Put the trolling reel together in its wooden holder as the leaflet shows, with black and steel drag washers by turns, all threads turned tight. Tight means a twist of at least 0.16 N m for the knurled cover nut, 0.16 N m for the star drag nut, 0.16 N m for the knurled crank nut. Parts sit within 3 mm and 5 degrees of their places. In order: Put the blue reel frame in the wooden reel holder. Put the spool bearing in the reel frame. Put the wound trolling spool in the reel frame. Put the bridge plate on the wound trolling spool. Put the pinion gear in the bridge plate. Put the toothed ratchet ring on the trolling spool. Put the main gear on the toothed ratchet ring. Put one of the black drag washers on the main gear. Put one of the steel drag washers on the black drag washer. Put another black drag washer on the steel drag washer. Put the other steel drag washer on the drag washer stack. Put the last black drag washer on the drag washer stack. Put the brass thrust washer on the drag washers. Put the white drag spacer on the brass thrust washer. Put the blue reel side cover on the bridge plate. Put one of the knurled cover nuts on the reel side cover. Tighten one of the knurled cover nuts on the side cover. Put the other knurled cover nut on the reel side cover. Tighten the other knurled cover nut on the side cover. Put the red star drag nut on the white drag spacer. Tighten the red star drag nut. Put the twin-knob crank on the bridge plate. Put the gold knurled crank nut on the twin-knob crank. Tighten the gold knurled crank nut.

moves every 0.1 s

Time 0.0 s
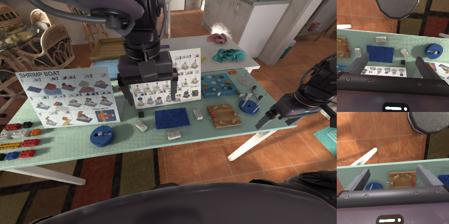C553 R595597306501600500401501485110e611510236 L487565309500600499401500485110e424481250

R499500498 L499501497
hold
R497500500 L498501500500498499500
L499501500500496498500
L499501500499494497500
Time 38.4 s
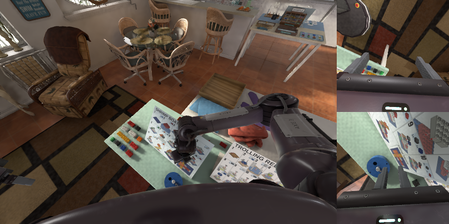C553 R517668297500600500590500544024e585575308 L359627267500600500402500519110e374537199

B506507503
hold
hold
hold
hold
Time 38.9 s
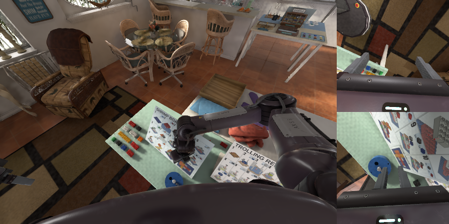C553 R515668299500600500590500544024e580575312 L357627268500600500402500519110e371538203

hold
hold
hold
hold
hold
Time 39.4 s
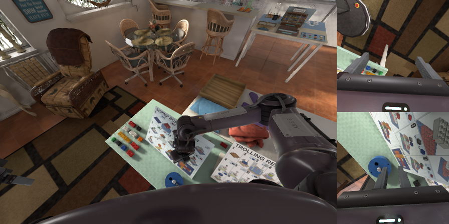C553 R515668298500600500590500544024e580575312 L357627268500600500402500519110e371538203

hold
R502492506500505500500 L498502502
R506481512500510500500e518479498
R512469520500513500500e521460500
R517462527500515500500e525449497
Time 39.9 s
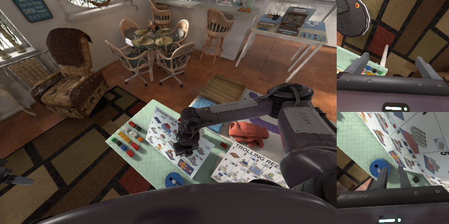C553 R519657304499600501595500530024e584566312 L357627268500600500402500519110e371538203

R521460532499517500500e530452489 L498502501
R524461535499518499500e531456484 Le504497492
R526468540499517499500e531467480
R527476545500516500500e529480478
R528491547500516500500
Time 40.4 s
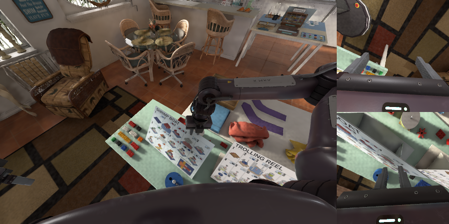C553 R534640326499600501600501498024e595547307 L357627268500600500402500519110e371538203

R528505548500516499500
R527521546500516499500
R524533543500516500500
R521542537500516500500
R518548531500515499500
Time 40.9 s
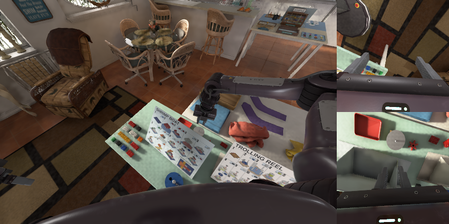C553 R547655347499600499595500468024e595552307 L357627268500600500402500519110e371538202

R514554525501515499500
R511556520501515500500
R507553513501513500500
R503546508501511499500
R500532504501507499500
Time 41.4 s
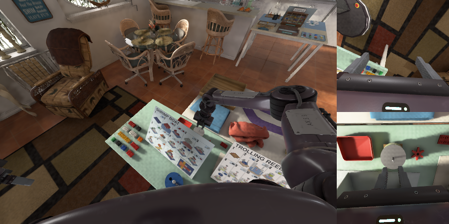C553 R552681355500600500584500446024e587567310 L357627268500600500402500519110e371538202

R499517502
R499507501
hold
hold
hold
R498502502
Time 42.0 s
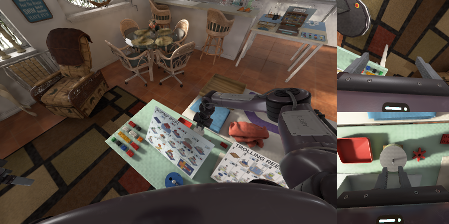C553 R552683355500600500584500445024e585569311 L357627268500600500402500519110e371538202

hold
R500506503500503500500
R504513505500509501500
R504518505499510501500
R501520503499506500500
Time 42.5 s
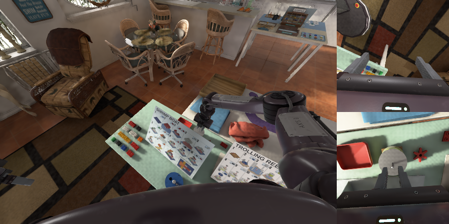C553 R554687356500600500579500438024e584573310 L357627268500600500402500519110e371538202

R498520503
R499519502
R499515501
hold
hold
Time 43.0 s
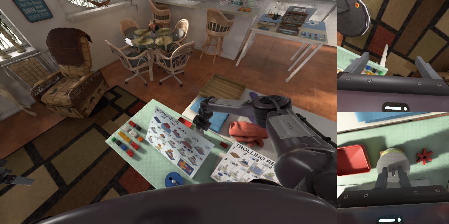C553 R553695356500600500577500436024e580577310 L357627268500600500402500519110e371538202

hold
R499502501500500500476
hold
hold
hold
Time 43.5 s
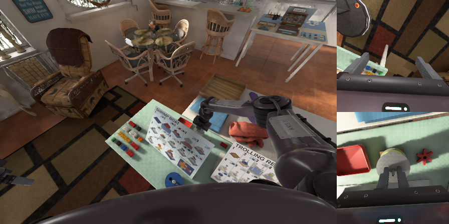C553 R553695356499600500577500436011e580577310 L357627268500600500402500519110e371538202

hold
hold
hold
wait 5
R498503503
R498503504
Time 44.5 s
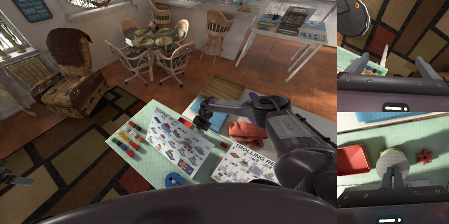C553 R553695357500600499577500436005e579577311 L357627268500600500402500519110e371538202

hold
hold
R499488503
R499471502501499500500
R498454501500496500500e531466494
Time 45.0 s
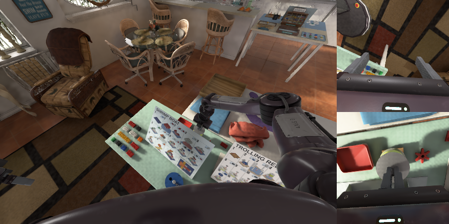C553 R553686356500600500578500437005e583574310 L357627268500600500402500519110e371538202

R498444498499493500500e530461494
R496438496500491500500
R495438493500490500500
R492438491499490500500
R490439488499490500500
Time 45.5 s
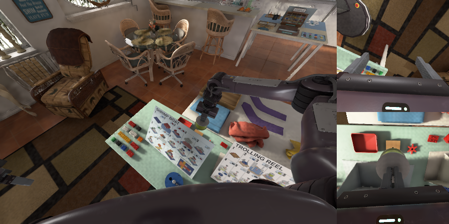C553 R551652353499600500587501451005e594555307 L357626268500600500402500519110e371538202

R486440484499490500500e519465485
R482443480499490500500e512455487
R475450473500490499500e507456488
R468459467500489499500e504464489
R462474462499490500500e500474493
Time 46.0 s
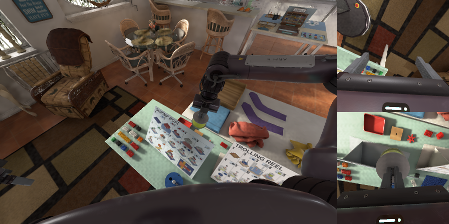C553 R539625338500600501595501469005e596535304 L357627268500600500402500519110e371538202

R459491458499490500500e496486499
R459509457499490500500e492498505
R461523459499490500500e485506511
R465533460499490500500e481513514
R470539461500490500500e484521514
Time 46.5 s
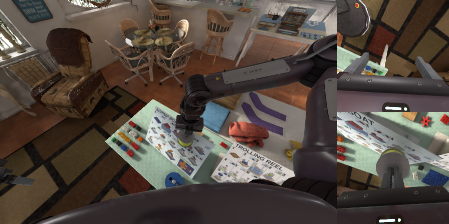C553 R519635314500600500599500488005e584535312 L357627268500600500402500519110e371538202

R477544460500490500500
R484544458500490500500
R493539455500490500500
R500531454499491501500
R501519460499493501500
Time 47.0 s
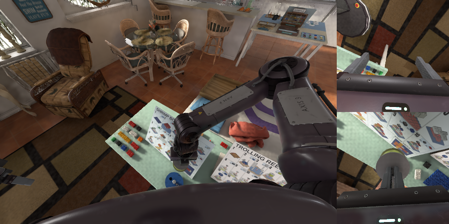C553 R515655290499600500600501506005e572551318 L357627268500600500402500519110e372538202

R501508470500494500500
R500503484
R499501496
R498501501499500499500
hold
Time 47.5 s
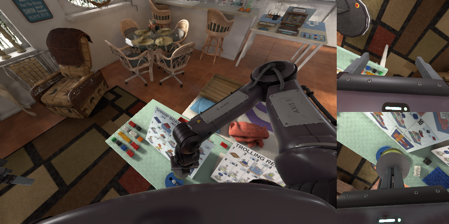C553 R515656284500600500599500510005e569554319 L357627268500600500402500519110e371538202

hold
hold
B498497499
B493493498
B488488496
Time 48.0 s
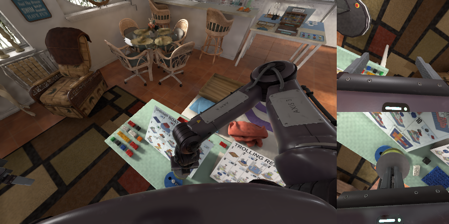C553 R515656283500600500599500510005e569554319 L358627268500600500402500519110e372538202

B483482494
B478477492
B474472491
B470468490
B466464488
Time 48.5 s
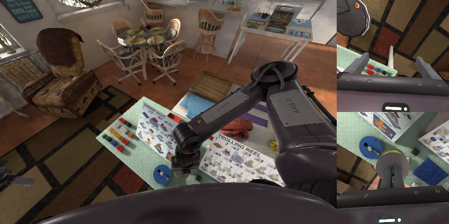C553 R515656284500600500599500510005e566554321 L357627268500600500402500519110e370538203

B463461487
B460458486
B457455486
B455454484
B453452484
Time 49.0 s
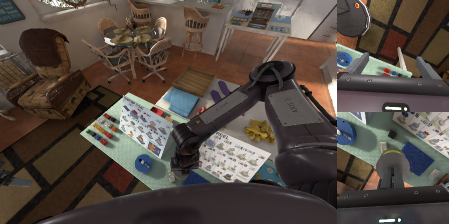C553 R515656283500600500599500510005e564553322 L357626267500600500402500519110e369537203

B451450483
B450448482
B451448482
B451449483
B452450484
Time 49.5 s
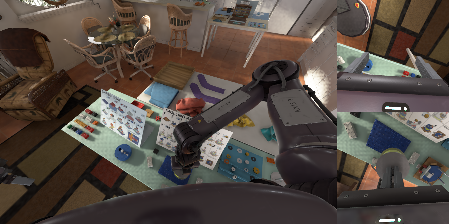C553 R517656282500600499600500510005e568552318 L359627266500600499402500519110e372536199

B453451484
B454452484
R506498495501500501500 B455454484
B458456485
B462460486
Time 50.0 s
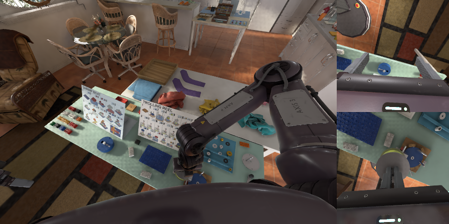C553 R518655282499600500599501510005e570552319 L360625266500600500402500519110e373535199

B466464488
B470468490
B473472491
B477476492
B482481494
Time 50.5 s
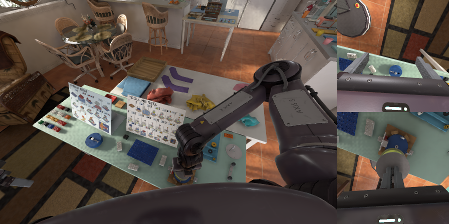C553 R518655282500600500599500510005e573552317 L360626266500600500402500519110e375536198

B487486495
B492491497
R499499501
hold
hold
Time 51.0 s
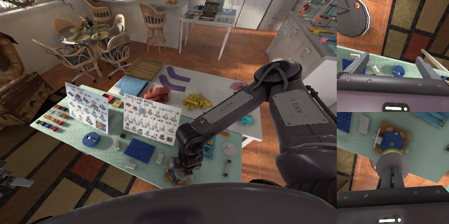C553 R518655282500600500599500510005e575552316 L360626266500600500402500519110e377536197

hold
hold
hold
hold
hold
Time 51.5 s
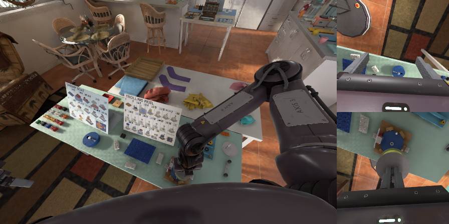C553 R519655281500600500599500510005e575552316 L360626265500600500402500519110e377535197

hold
hold
R496500497500511500500
R491501495500522500500
R489504494500529500500
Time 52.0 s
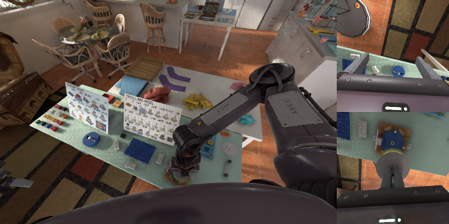C553 R516656280500600500599500488005e573554316 L360626265500600500402500519110e377535197

R488506494501532500500
R493507496501521500500
R499507499
R502504499
hold
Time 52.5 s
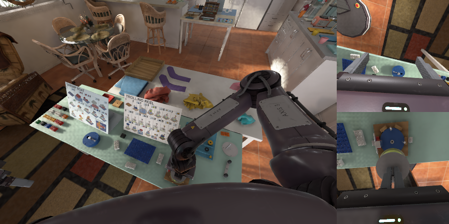C553 R513660279500600500593500464005e569560316 L361626265500600500402500519110e377535197

hold
R501499499
hold
hold
R501498499
R503497497
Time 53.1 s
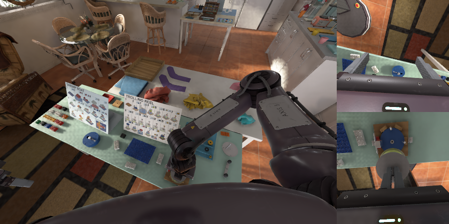C553 R513660279500600501593500464005e569560316 L360626265500600500402500519110e377535197

hold
hold
hold
R505501511
R509504522
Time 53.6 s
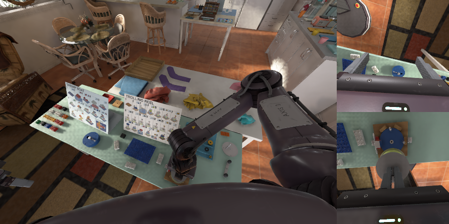C553 R514660281500600501593500464005e571559316 L361626265500600500402500519110e377535197

R511508525499501501500e522492496
R511512522e514497495
R506518514
R502524503
R500527499
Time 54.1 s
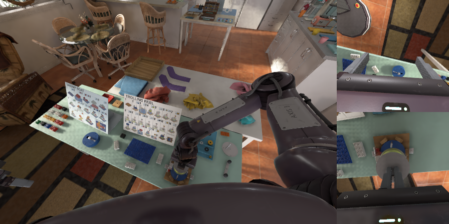C553 R517669290500600499593500464005e577561314 L360626265500600500402500519110e377535196

R500528498
R501528499
R502526499
R502523499
R501519499e501518494
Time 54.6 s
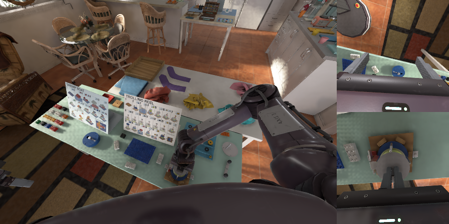C553 R517684290500600500593500464005e574571313 L360626265500600500402500519110e377535197

R501512499e503515494
R501506499
R501503499
R501503499
hold
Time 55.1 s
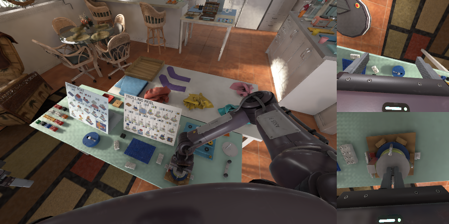C553 R517689290500600500593500464005e575575311 L360626265500600500402500519110e377535197

hold
R501499499
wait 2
R501502500
R501506500500500500514
R502505500
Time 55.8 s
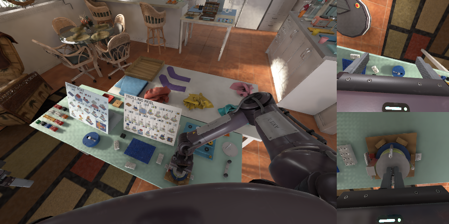C553 R517691290500600500593500464005e575576311 L360626265500600500402500519110e377535197

hold
hold
R501500499
hold
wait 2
R501490499
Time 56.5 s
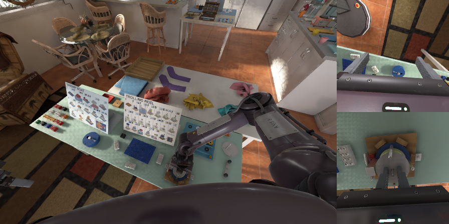C553 R517691290500600500593500464019e575576311 L360626265500600500402500519110e377535197

R501479499
R501470499
R503465500500501500505
R512464504500507500500
R523467509500514500500
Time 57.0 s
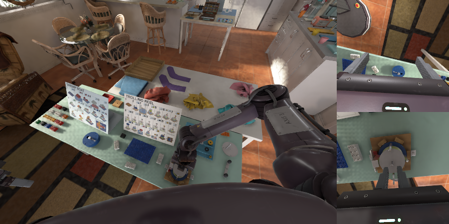C553 R519675291499600500591501460024e581568312 L361626265500600500402500519110e377535197

R539476515500520500500e543476485
R553485521500524500500
R560493524500525500500
R562497524499525500500
R561500525499525500500
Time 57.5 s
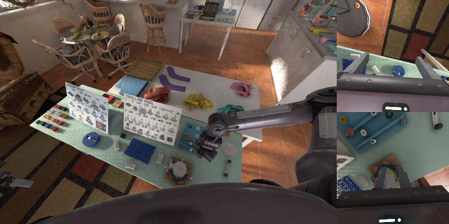C553 R546668303499600500566500425024e609558295 L360626265500600500402500519110e376535197

R559502525500524499500
R559505525500524499500
R560506525500525500500
R561508525500525500500
R560510524501525499500
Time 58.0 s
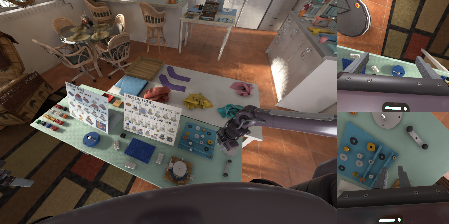C553 R579670317499600499524499403024e622556277 L360626266500600500402500519110e376535197

R558515524501525499500
R554520522500524500500
R541526517500521500500
R526530510500516500500
R512523504501509499500
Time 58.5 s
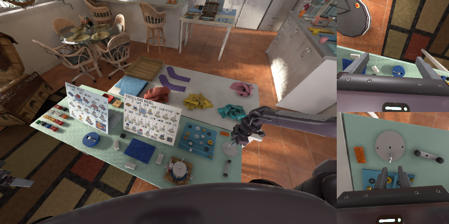C553 R603683328499600499483499401024e620560279 L360626266500600500402500519110e376535197

R503512501501503499500
R500504499
hold
hold
hold
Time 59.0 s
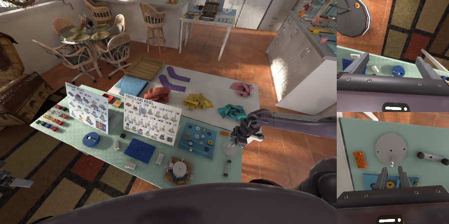C553 R604686328500600500481500402024e620561280 L360626265500600500402500519110e376535197

R499509501
R499518503501499500500
R499521502
R500521500e489510513
R500521499
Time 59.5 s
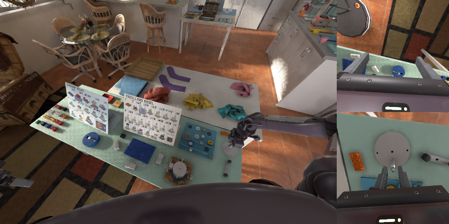C553 R604695329500600500481500402024e616566285 L360626265500600500402500519110e376535197

R500521499
R501520498
R501517499
R500510499
R500503499
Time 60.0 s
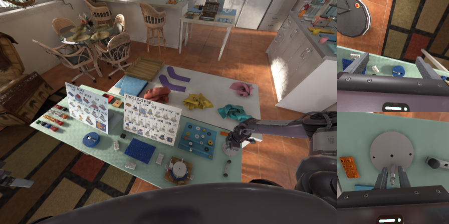C553 R604705329500600500481500402024e611572288 L360626265500600500402500519110e376535197

hold
R500499500500500500476
hold
hold
hold
hold
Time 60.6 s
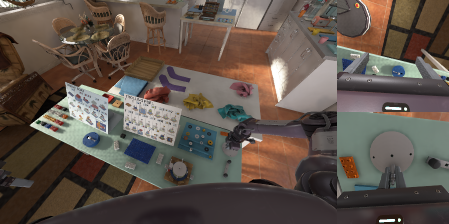C553 R604705329500600500481500402009e611572288 L360626265500600500402500519110e376535197

hold
hold
hold
R500493499
R500485499
R501477499
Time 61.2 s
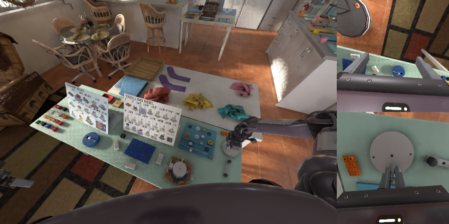C553 R604701329500600500481500402009e612570287 L360626265500600500402500519110e376535197

R499471498
R491470491
R480472484500499500500
R465477476500496500500
R453482471499492500500e504492496
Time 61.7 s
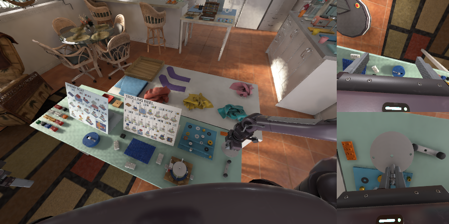C553 R592687321500600501486501401009e620562280 L360626265500600500402500519110e376535197

R446487469499485500500e499495504
R445490469500478500500
R447490470500469500500
R450489471500461500500
R457487474500457500500
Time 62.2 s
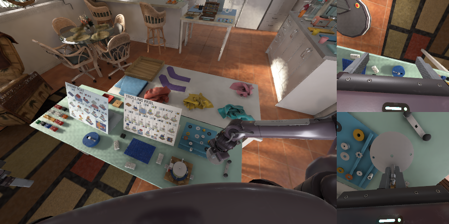C553 R564681305500600501541501409009e617561284 L360626266500600500402500519110e376535197

R463486476499456500500
R469486479499456500500
R474487481500455500500
R477486483500455501500
R480486483500455500500
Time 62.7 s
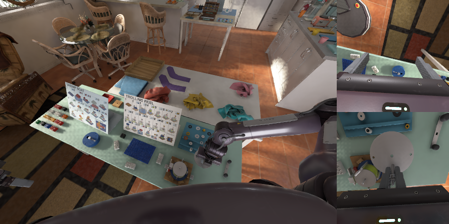C553 R548673295500600500596500471009e611562292 L360626265500600500402500519110e377535197

R483486484500455500500
R485486485500455500500e490500510
R487487486500455500500e491502508
R488488486500454500500
R489488486500454500500
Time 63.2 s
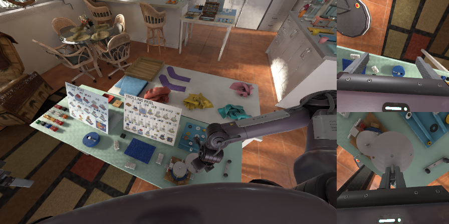C553 R540666287500600500584500555009e606561298 L360626265500600500402500519110e377535197

R490490487500456500500
R492495488500458500500
R494499489500463500500
R497504494500478501500e497507500
R500507498e502510495
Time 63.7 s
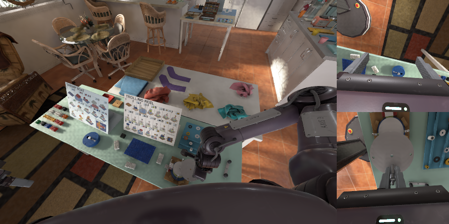C553 R536665282500600500538500593009e601562302 L360626265500600500402500519110e377535197

Re502506496
R502501499
R501499499501500500500
hold
hold
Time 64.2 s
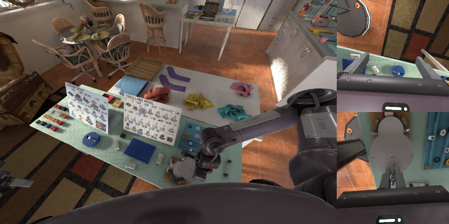C553 R536666282500600500537500593009e601564302 L360626265500600500402500519110e377535197

R493501503
R485502506
R478503509
R476504510
R480506508
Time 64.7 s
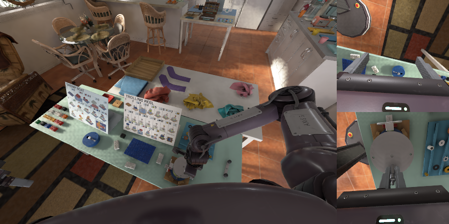C553 R526668287500600500537500593009e591566307 L360626265500600500402500519110e377535197

R487508504
R495509502
R500508500
R502506499
R501504499
